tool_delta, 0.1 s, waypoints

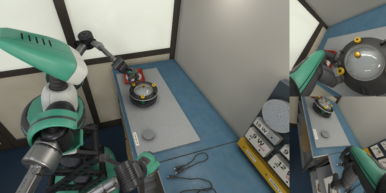R -13 650 291, 1 100 1, 50 -1 87, 30, tips 16 16 107, 16 78 107, 6 43 74, -10 40 66, -21 39 60. L -86 690 910, 1 100 -1, -56 0 -83, 31, tips 15 -24 124, 24 -70 125, 6 -70 125, -10 -41 66, -21 -40 59. Base. Camera 1605, -1 67 74, 100 1 0

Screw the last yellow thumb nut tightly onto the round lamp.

R500501500500500500501t500499501i500500501m500501499l500500500 L499500505501498389501t500500500i500500500m500500500l500500500 B500500500
